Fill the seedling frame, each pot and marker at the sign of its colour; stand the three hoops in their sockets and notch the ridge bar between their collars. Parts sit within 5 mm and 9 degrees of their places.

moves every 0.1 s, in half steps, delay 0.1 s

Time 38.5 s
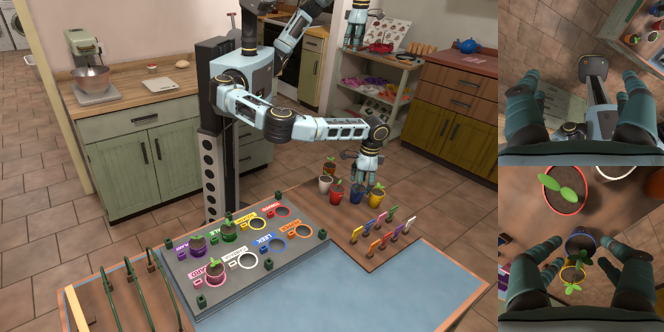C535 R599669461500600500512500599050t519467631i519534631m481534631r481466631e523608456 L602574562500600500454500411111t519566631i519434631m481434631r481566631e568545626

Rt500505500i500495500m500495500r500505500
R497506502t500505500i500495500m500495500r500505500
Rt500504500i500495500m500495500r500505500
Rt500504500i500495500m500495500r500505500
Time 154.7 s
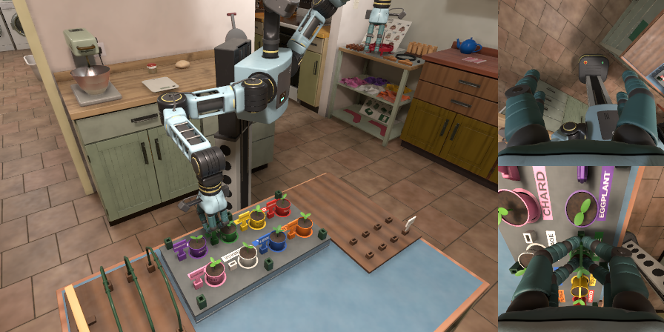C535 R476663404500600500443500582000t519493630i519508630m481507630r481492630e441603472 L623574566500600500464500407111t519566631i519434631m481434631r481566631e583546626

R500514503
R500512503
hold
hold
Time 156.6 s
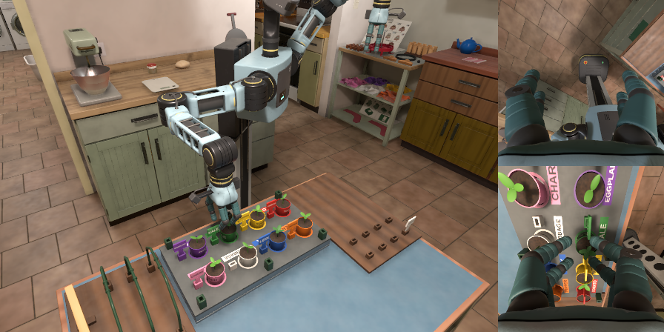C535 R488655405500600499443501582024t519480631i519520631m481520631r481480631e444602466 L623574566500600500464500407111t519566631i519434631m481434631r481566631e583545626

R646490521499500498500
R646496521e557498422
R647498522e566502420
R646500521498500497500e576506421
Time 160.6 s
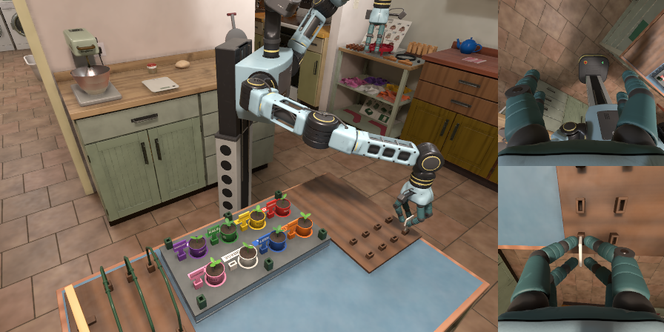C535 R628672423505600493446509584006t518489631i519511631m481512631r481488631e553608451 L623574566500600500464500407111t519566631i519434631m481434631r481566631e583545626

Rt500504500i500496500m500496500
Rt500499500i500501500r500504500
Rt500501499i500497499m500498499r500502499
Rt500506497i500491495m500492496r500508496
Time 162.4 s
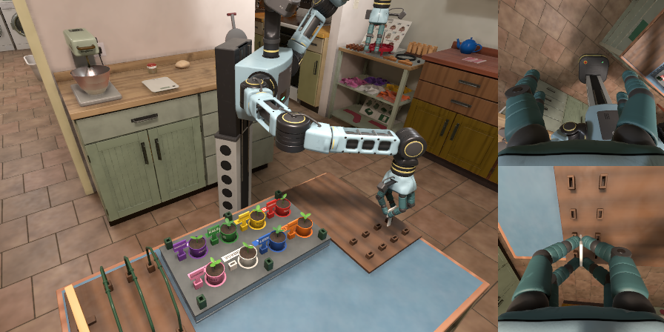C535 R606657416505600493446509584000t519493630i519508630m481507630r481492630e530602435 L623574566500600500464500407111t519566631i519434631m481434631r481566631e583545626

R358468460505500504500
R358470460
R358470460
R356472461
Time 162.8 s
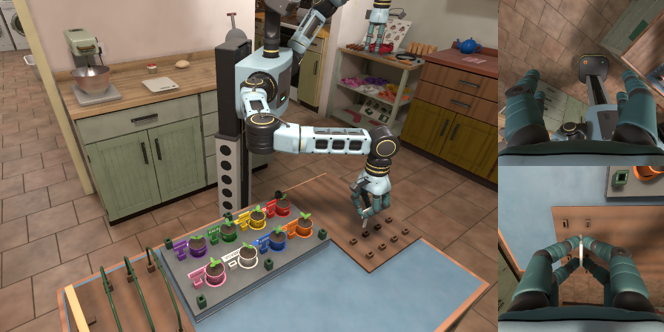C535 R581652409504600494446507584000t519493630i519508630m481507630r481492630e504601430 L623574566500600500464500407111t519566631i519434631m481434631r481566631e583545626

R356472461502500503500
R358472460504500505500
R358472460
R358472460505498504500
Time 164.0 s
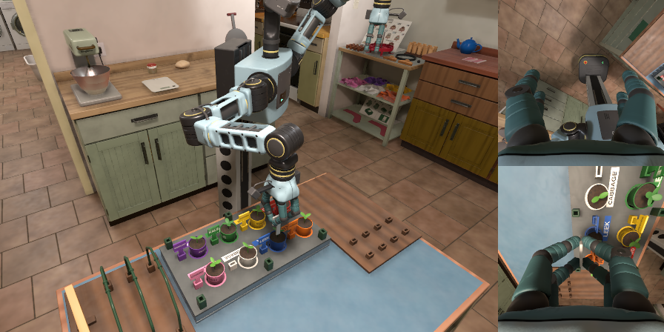C535 R515640389502600498445502583000t519493630i519508630m481507630r481492630e463603444 L623574566500600500464500407111t519566631i519434631m481434631r481566631e583545626

R361526462502500503500
R377554466
R398576472501500502500
R430584482e483514517
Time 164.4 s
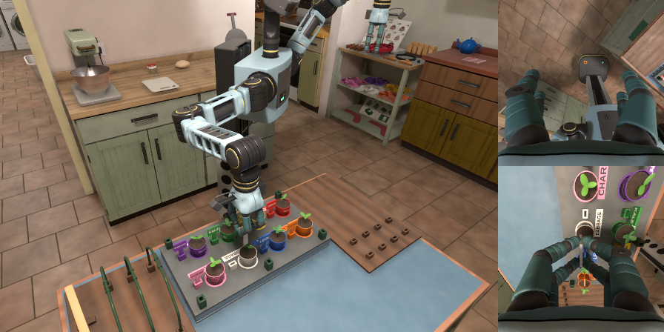C535 R495647383501600500445500583000t519493630i519508630m481507630r481492630e457603449 L623574566500600500464500407111t519566631i519434631m481434631r481566631e583545626

R457580492
R479554498
R491530501
hold
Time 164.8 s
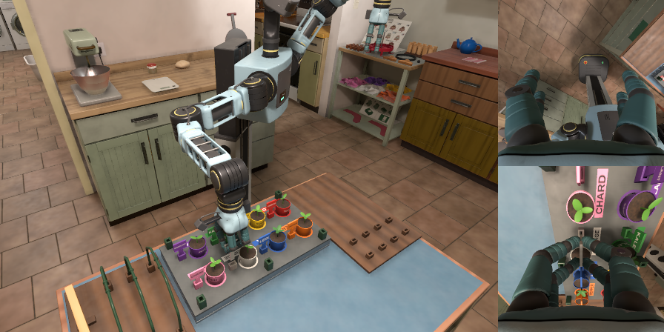C535 R490657382501600500445500584000t519493630i519508630m481507630r481492630e456605450 L623574566500600500464500407111t519566631i519434631m481434631r481566631e583545626

Rt500506498i500490496m500491496r500509496
hold
hold
Rt500506497
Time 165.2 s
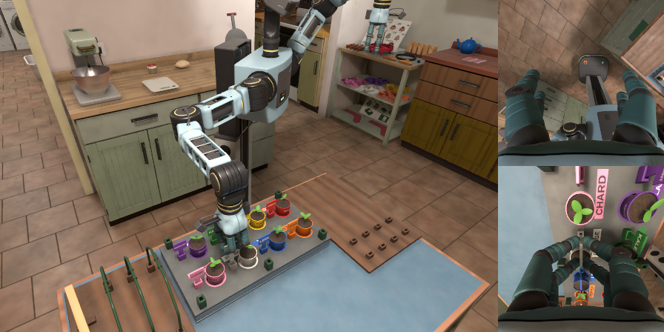C535 R490658382501600500445500584000t519493631i519508631m481508630r481492630e456605450 L623574566500600500464500407111t519566631i519434631m481434631r481566631e583545626

hold
R502496503
hold
hold
hold
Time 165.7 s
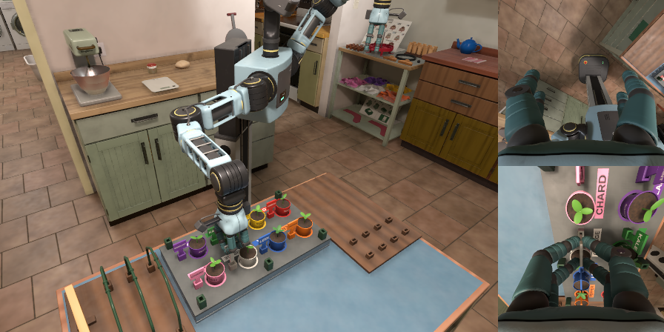C535 R490658382501600500445500584000t519493630i519508631m481508630r481492630e456605450 L623574566500600500464500407111t519566631i519434631m481434631r481566631e583545626

hold
R500500503501500502500
R501504504502500503500
R502510503504500505500
R502512503
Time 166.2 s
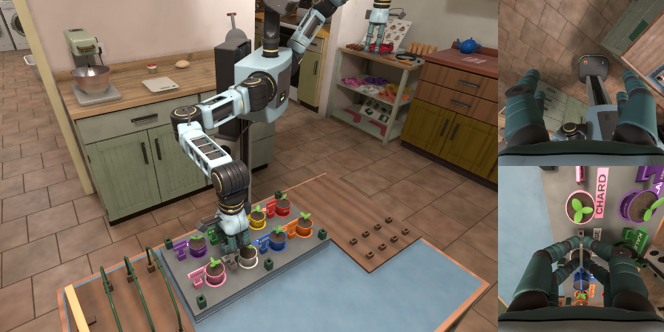C535 R491658382499600501445499584000t519493630i519508631m481508630r481492630e456605450 L623574566500600500464500407111t519566631i519434631m481434631r481566631e583545626

R500514503
R500514503
R498514504
R500514503
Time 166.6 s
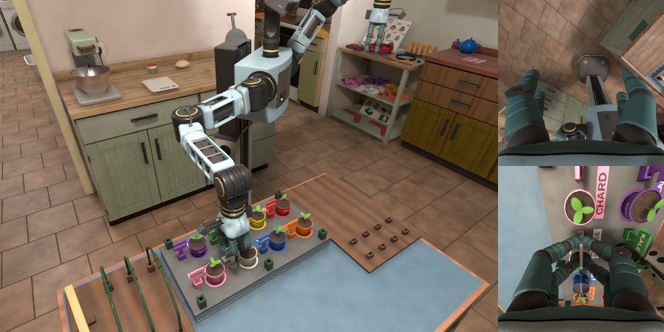C535 R491660382498600502445498583000t519493630i519508631m481508630r481492630e457605449 L623574566500600500464500407111t519566631i519434631m481434631r481566631e583545626

R500514503
R500514503
R498514501
R498514501
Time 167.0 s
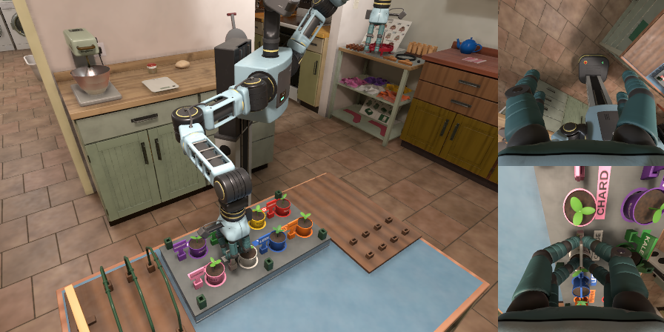C535 R491663382498600502445498584000t519493630i519508631m481508630r481492630e457605449 L623574566500600500464500407111t519566631i519434631m481434631r481566631e583545626

R498514501
R500512503
R498508504
R498504504
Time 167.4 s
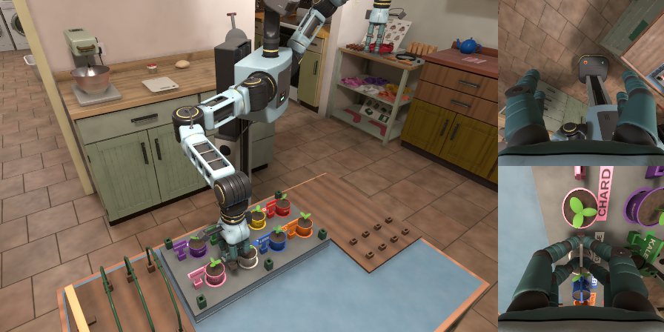C535 R491665382498600502445498584000t519493630i519508631m481508630r481492630e457605449 L623574566500600500464500407111t519566631i519434631m481434631r481566631e583545626

hold
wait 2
Rt500505498i500491496m500493497r500507497
R498498501t500502500i500497499m500497499r500503499
R500496503t500499500i500501500m500501500r500499500
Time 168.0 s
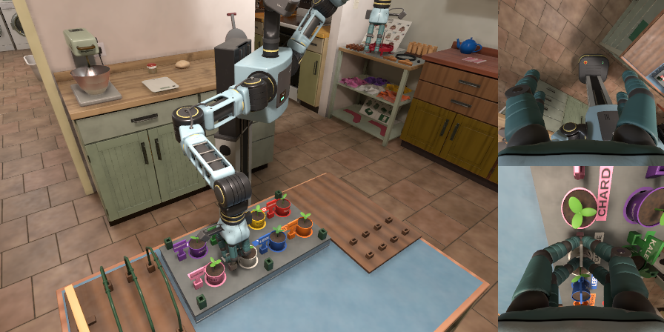C535 R491666382498600502445498584000t519492631i519508631m481508630r481492630e457605449 L623574566500600500464500407111t519566631i519434631m481434631r481566631e583545626

R500494503t500497500i500503500m500503500r500497500
R500490503t500495500i500505500m500505500r500495500
R500484503t500487500i500513500m500513500r500487500
R500470503t500489500i500511500m500511500r500489500
R500450503e500500500
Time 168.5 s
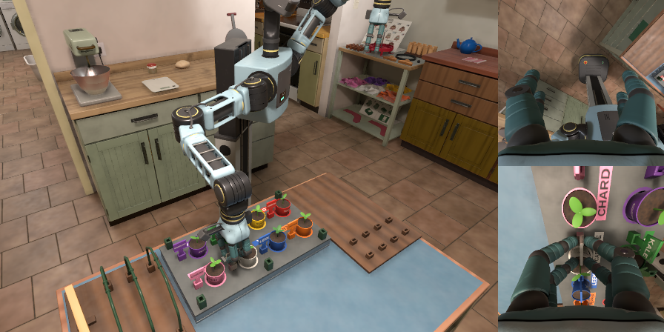C535 R491664382498600502445498584017t519483631i519517631m481516631r481484631e457605449 L623574566500600500464500407111t519566631i519434631m481434631r481566631e583545626

R498424501i500503500m500503500r500497500e500494500
R498402501e505494494
R500384503
R500378503e512470489 Le500500500
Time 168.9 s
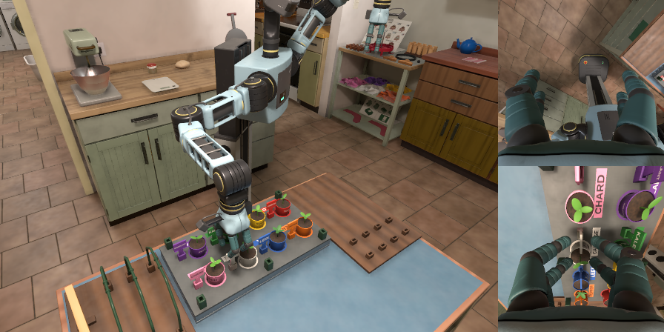C535 R491653382499600501445498584027t519479631i519521631m481521631r481479631e457604449 L623574566500600500464500407111t519566631i519434631m481434631r481566631e583545626

R500384503e511456492
R500400503e511450492
R501430504e510462493
hold
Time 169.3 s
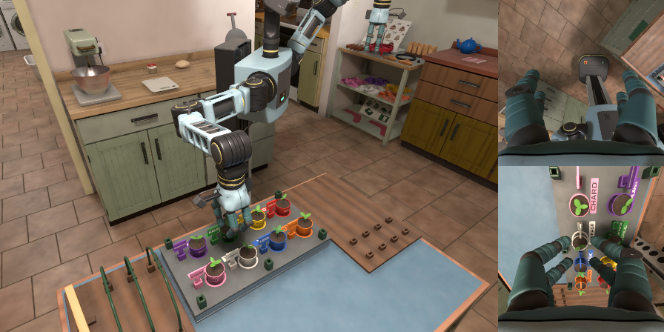C535 R491637382499600501445498584027t519479631i519521631m481521631r481479631e458599448 L623574566500600500464500407111t519566631i519434631m481434631r481566631e583545626

hold
hold
hold
hold
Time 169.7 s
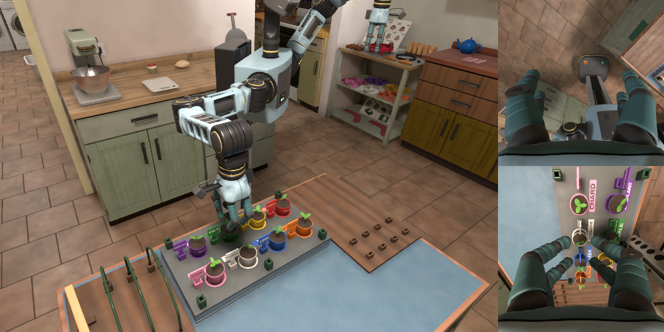C535 R491633382498600502445498584027t519478631i519521631m481521631r481479631e459596448 L623574566500600500464500407111t519566631i519434631m481434631r481566631e583546626

hold
B496496501
B490489502
B482480504
B476471506
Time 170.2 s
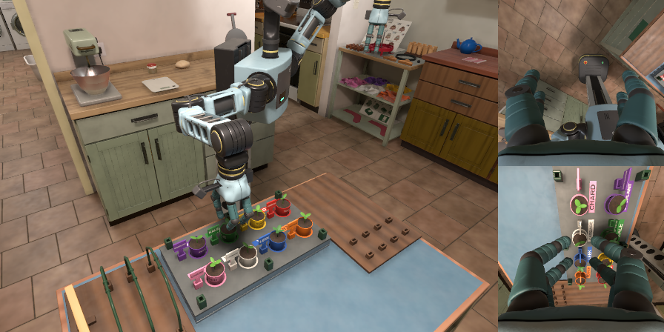C535 R490632381498600502445498583027t519478631i519521631m481521631r481479631e457596446 L622575566499600500464500407111t519566631i519434631m481434631r481566631e581545625

B469464507
B464458508
B459453509
B457449511
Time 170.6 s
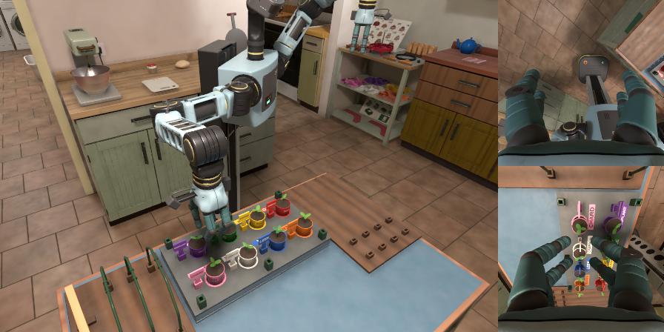C535 R476632372498600502443498582027t519478631i519521631m481521631r481479631e443596437 L605574559500600500466500406111t519566631i519434631m481434631r481566631e563545618

B454446511
B454446511
B454446511
B456448510
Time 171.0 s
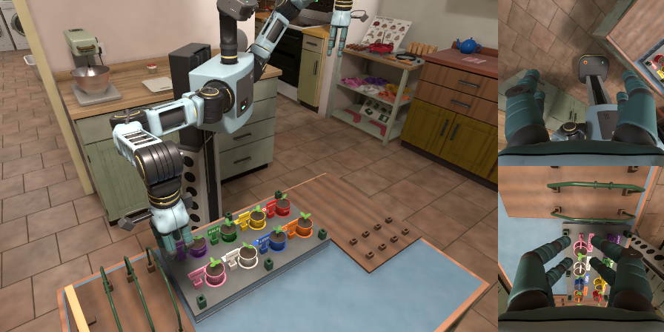C535 R455633356498600502440498580027t519478631i519521631m481521631r481479631e417596417 L576574546500600500469500405111t519566631i519434631m481434631r481566631e530545603

B458451510
B462457509
B467463508
B474469506
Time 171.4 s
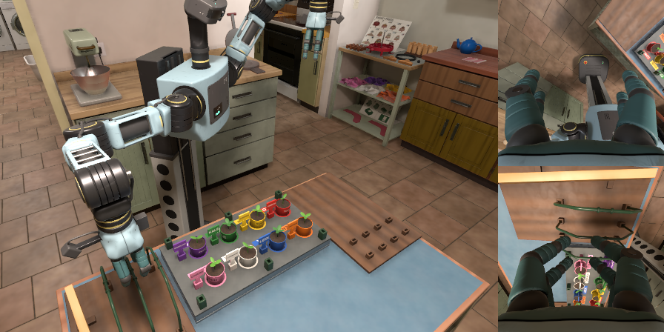C535 R438633342498600502438498579027t519478631i519521631m481521631r481479631e399596404 L554574536500600500472500404111t519566631i519434631m481434631r481566631e508546592

B480477504
B487485503
hold
hold
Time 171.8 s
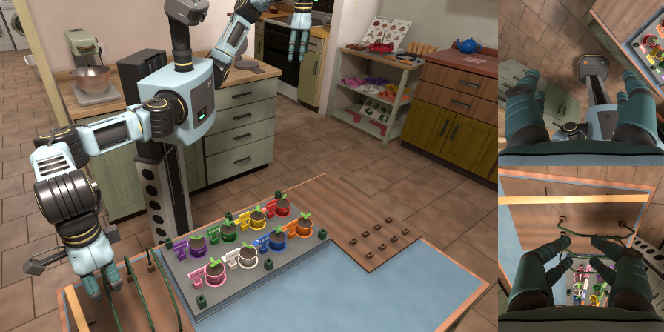C535 R430633336498600502437498578027t519478631i519521631m481521631r481479631e392596398 L544574531500600500473500404111t519566631i519434631m481434631r481566631e499546588

hold
hold
hold
hold
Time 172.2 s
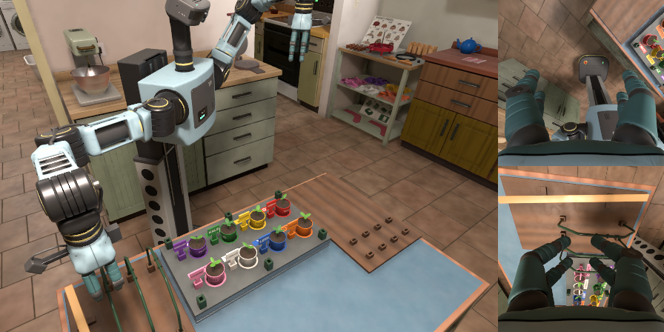C535 R432632337498600501437498578027t519478631i519521631m481521631r481479631e393596398 L546575532500600500473500404111t519566631i519434631m481434631r481566631e500546588

hold
hold
hold
hold
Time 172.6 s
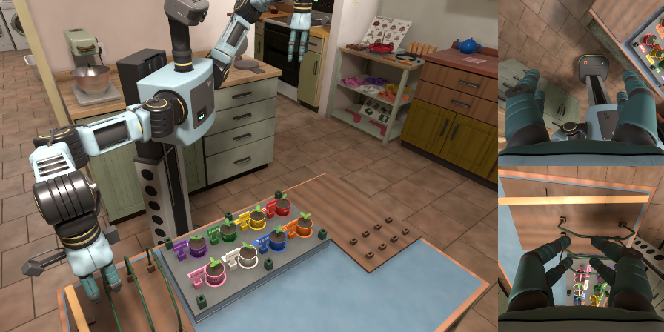C535 R431633336498600502437498578027t519478631i519521631m481521631r481479631e393596398 L545574531500600500473500404111t519566631i519434631m481434631r481566631e500546588

hold
hold
R505502514500484500500
R514504527500470500500e488484511
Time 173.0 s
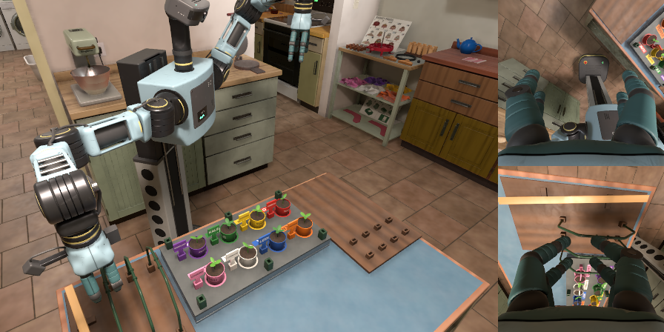C535 R431633336498600502437498578027t519478631i519521631m481521631r481479631e393596398 L545574531500600500473500404111t519566631i519434631m481434631r481566631e499545588

R520504538500456500500e481474518
R521504539499450498500e483470517
R520504538500448497500
R517506534500448497500
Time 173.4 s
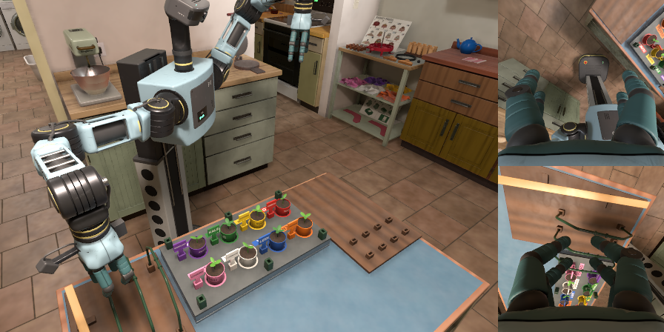C535 R434633341498600501421498562027t519478631i519521631m481521631r481479631e390592401 L545574532500600500473500404111t519566631i519434631m481434631r481566631e499546588

R518506532502450499500
R516506533502450499500
R516506533502450499500
R516504533500448497500
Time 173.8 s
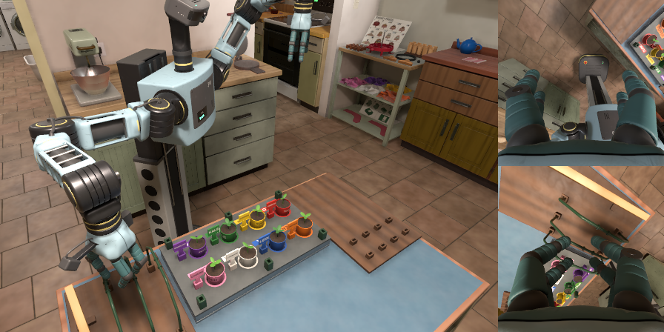C535 R437635346498600501408498538027t519478631i519521631m481521631r481479631e388592403 L545574531500600500473500404111t519566631i519434631m481434631r481566631e499546587

R517504530500448497500
R517504530500448497500
R515504528502450499500
R515506531500450500500e494506505
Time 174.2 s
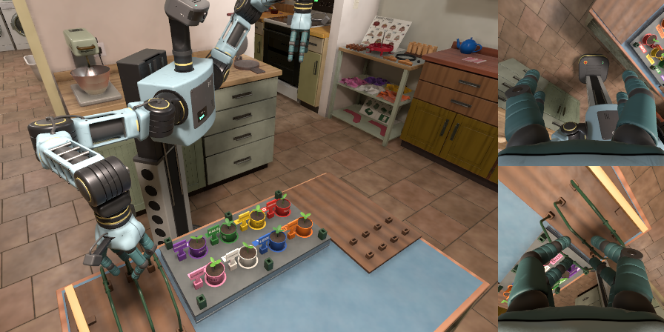C535 R440636350499600500401499511027t519478631i519521631m481521631r481479631e387592404 L545574532500600500473500404111t519566631i519434631m481434631r481566631e499546587

R515506531500450500500e494508505
R516508533499448498500e494508505
R518508532502448499500e494506505
R518510532502448499500e494506505
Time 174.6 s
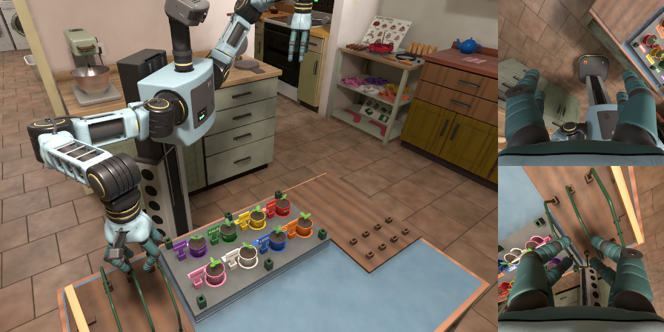C535 R442637354499600500401499487027t519478631i519521631m481521631r481479631e386593404 L545574532500600500473500404111t519566631i519434631m481434631r481566631e500546587

R518512532502450499500e495506504
R518516532500450497500e495508504
R516524533500456497500
R515530531502462499500
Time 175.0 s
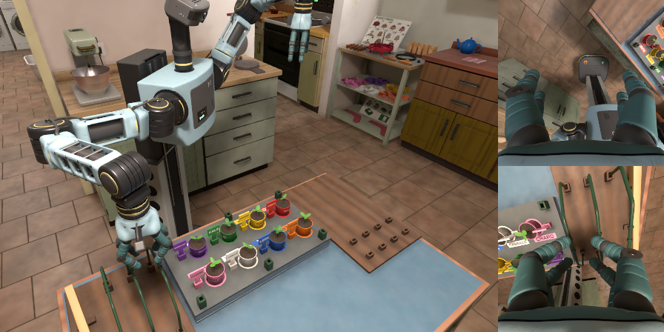C535 R446639359500600500410500457027t519478631i519521631m481521631r481479631e385594405 L545574531500600500473500404111t519566631i519434631m481434631r481566631e500546587

R509524523500476500500
R505514514
hold
hold
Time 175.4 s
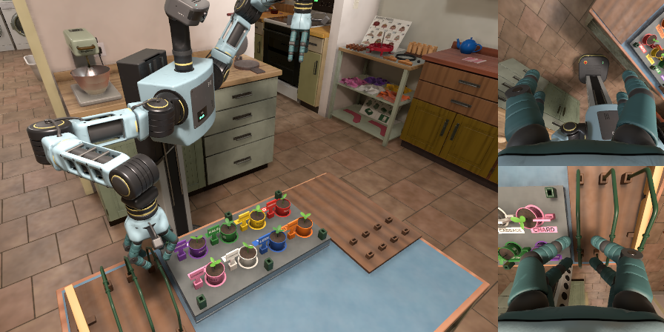C535 R447643362500600500416500445027t519478631i519521631m481521631r481479631e385594405 L545574532500600500473500404111t519566631i519434631m481434631r481566631e500546587

hold
R501512504t500504501i500495500m500496501r500504501
R501526504500500497500
R501536504t500504500i500495500m500496500
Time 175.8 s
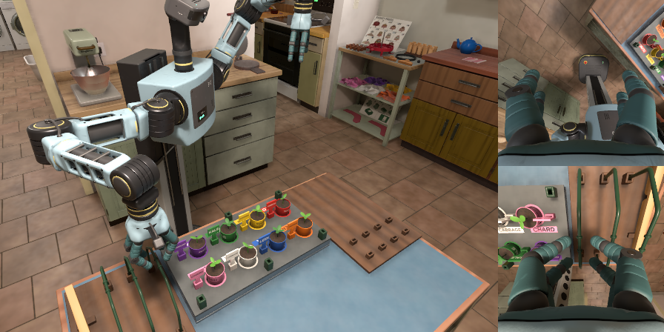C535 R448644362500600500416500445023t519480631i519520631m481520631r481480631e385594405 L545574532500600500473500404111t519566631i519434631m481434631r481566631e499546587

R498534504t500506500i500495500m500494500r500505500
R498524504t500506500i500495500m500494500r500506500
R498514504t500505500i500495500r500506500
Rt500506500i500495500m500494500r500506500
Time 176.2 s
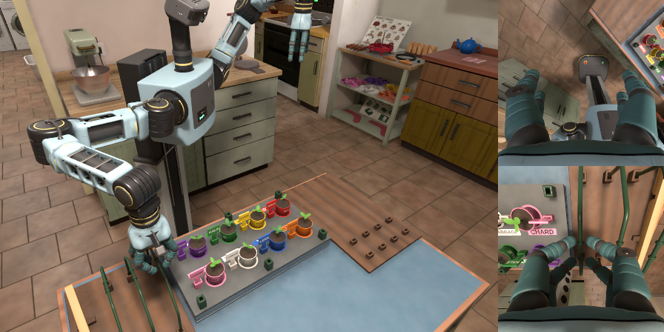C535 R448649363501600501416501445010t519487631i519513631m481513631r481487631e384594406 L545574531500600500473500404111t519566631i519434631m481434631r481566631e499546587

Rt500506500i500495500m500494500r500506500
Rt500501500i500499500m500494500r500506500
Rt500502499i500498499m500498499r500502499
Rt500506497i500492496m500492496r500507496
Rt500510496i500486494m500486493r500513494
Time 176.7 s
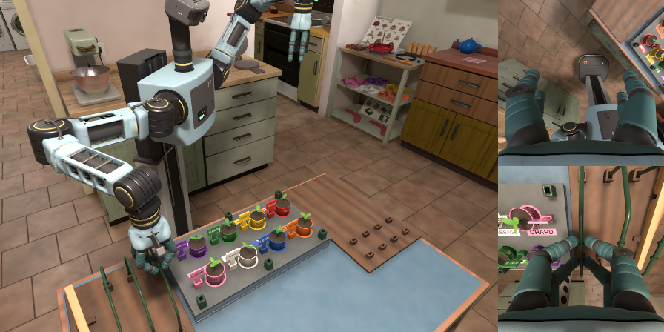C535 R448650363501600501416501445004t519491631i519511631m481510632r481491631e384594406 L545574531500600500473500404111t519566631i519434631m481434631r481566631e500546587

R498494501i500487495m500487494r500512494
R500470503r500511495
R505442506i500489495
R525420524t500507497e513498488
R552410541e524504475
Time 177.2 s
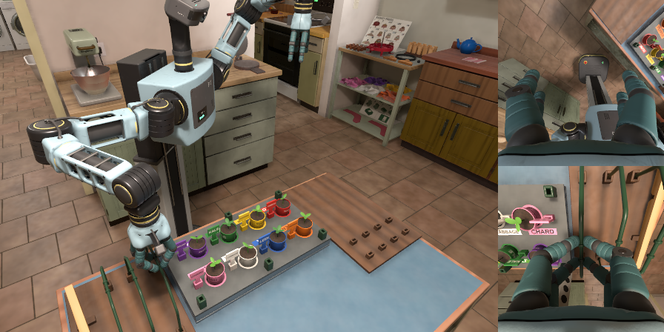C535 R448645363501600500416501445002t519492631i519510631m481509631r481492631e385594406 L545574531500600500473500404111t519566631i519434631m481434631r481566631e499546587

R580422563t500508496i500487494m500486493r500512494
R601440578t499509495i500486493m500485492r500514493
R610460588t499510495i500484492m500483491r500516492
R617470593i500484493m500484492
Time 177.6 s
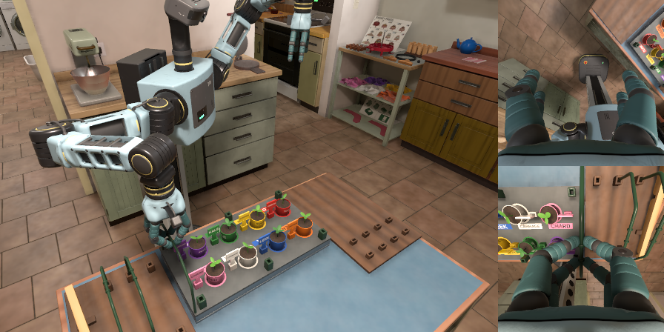C535 R458634370501600500416501445002t519492631i519510631m481509631r481492631e389594401 L545574532500600500473500404111t519566631i519434631m481434631r481566631e500545587

R618478595t500510496i500485493
R618482595
R620488594
R620488594
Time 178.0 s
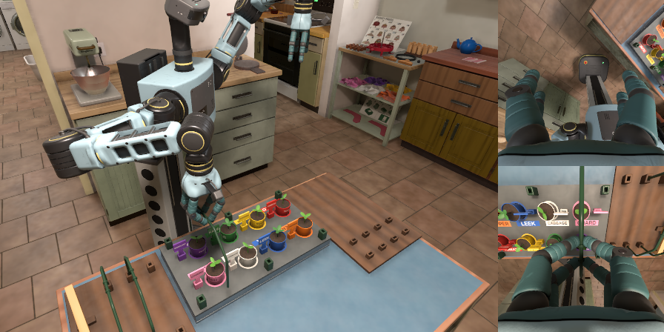C535 R479630386500600500416500445001t519492630i519509631m481509631r481492631e408596390 L545574532500600500473500404111t519566631i519434631m481434631r481566631e499545588

R621490595502500496500
R619490597
R619490597
R618490595e653520500
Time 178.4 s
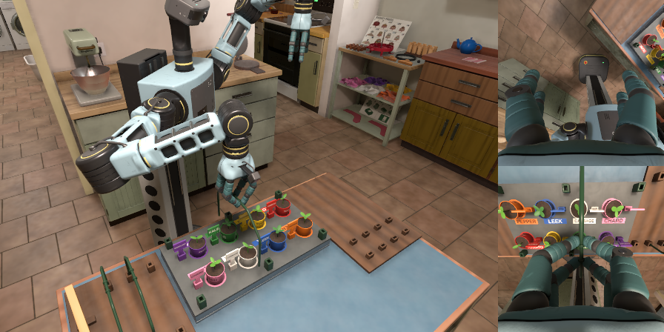C535 R498629400501600501416501445001t519492631i519509631m481509631r481492631e430601385 L545574531500600500473500404111t519566631i519434631m481434631r481566631e499545588

R618490595e651510514
R619492597500498497500e642492526 Le502502499
R621494595e630472537
R620498594e624460546
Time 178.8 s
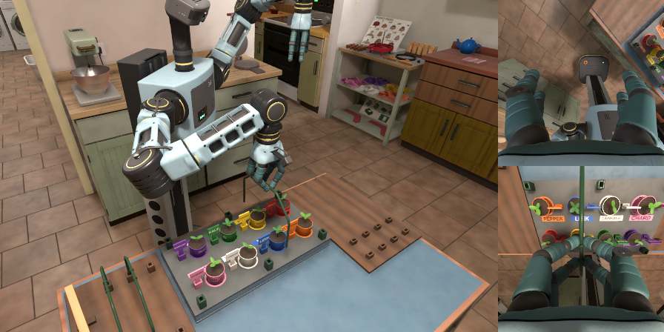C535 R517628414501600501417502445001t519492631i519509631m481509631r481492631e453601388 L545574532500600500473500404111t519566631i519434631m481434631r481566631e499545588

R617506591500500497500e615462553
R609516586
R590528570
R567538552
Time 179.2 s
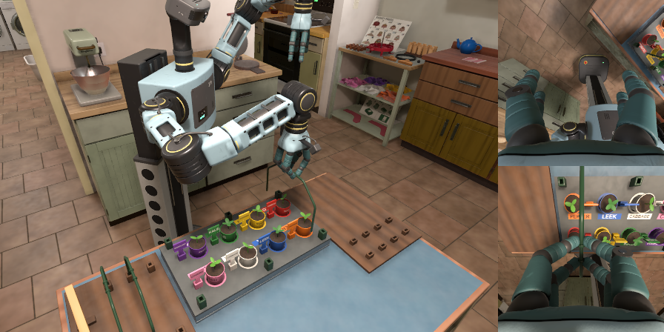C535 R533628427501600502417502445001t519492631i519509631m481509631r481492631e467597394 L545574532500600500473500404111t519566631i519434631m481434631r481566631e499546588

R538532529
hold
hold
Rt499506498i501489496m501488495r501511495
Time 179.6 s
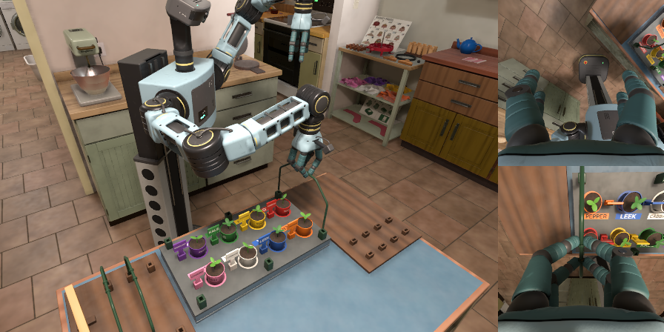C535 R542633434502600501417502445001t519492631i519509631m481509631r481492631e475597399 L545574532500600500473500404111t519566631i519434631m481434631r481566631e499546588

hold
R498500501
hold
hold
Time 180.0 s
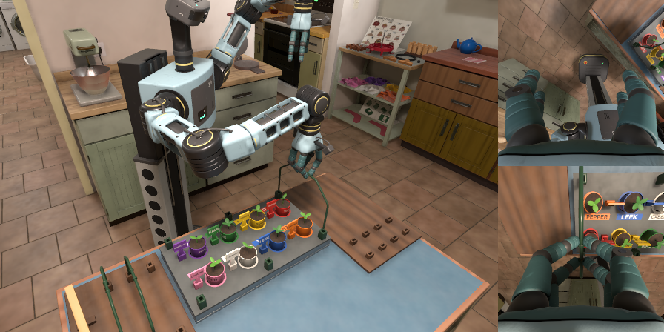C535 R542634434502600502417503445002t519491631i519510631m481509631r481492631e475598399 L545574532500600500473500404111t519566631i519434631m481434631r481566631e499546588

hold
R497500500
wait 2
R497500500
R497504500499502498500
R497508500
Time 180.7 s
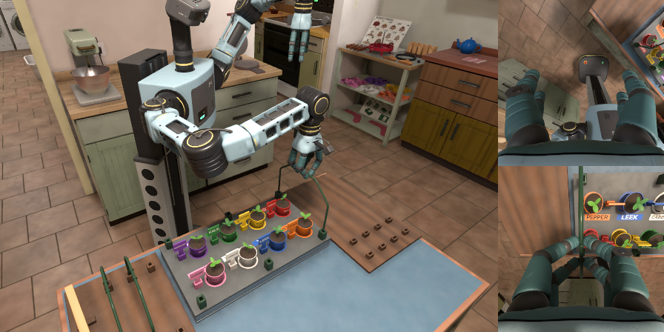C535 R542634433502600502417503445002t519491631i519510631m481509631r481492631e475598399 L545574532500600500473500404111t519566631i519434631m481434631r481566631e499546588

R496512501
R497514502
R497514502
R498514501
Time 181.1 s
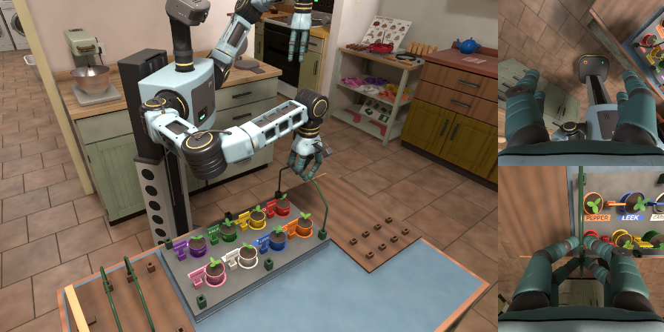C535 R542636433503600501416503445002t519491631i519510631m481509631r481492631e474598399 L545574532500600500473500404111t519566631i519434631m481434631r481566631e499546588

R498514501499500498500
R498514501
R498514501
R497514500
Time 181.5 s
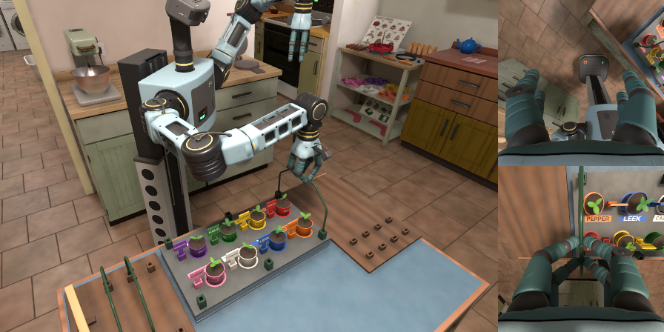C535 R542639433503600501416503445002t519491631i519509631m481509631r481492631e474599398 L545574532500600500473500404111t519566631i519434631m481434631r481566631e499546588

R497514500
R498514501
R498514501
R498514501
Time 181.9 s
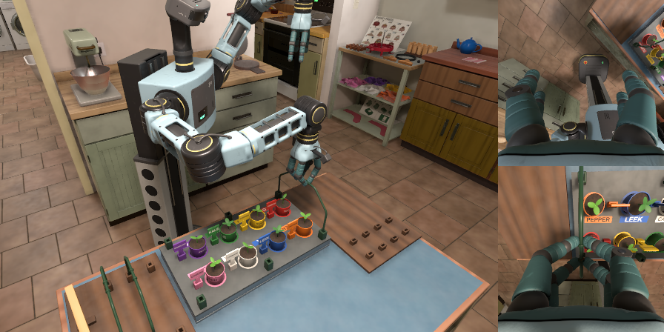C535 R542641433503600501416503445002t519491631i519509631m481509631r481492631e474600398 L545574532500600500473500404111t519566631i519434631m481434631r481566631e499546588

R497514502
R496510501
hold
R497502500
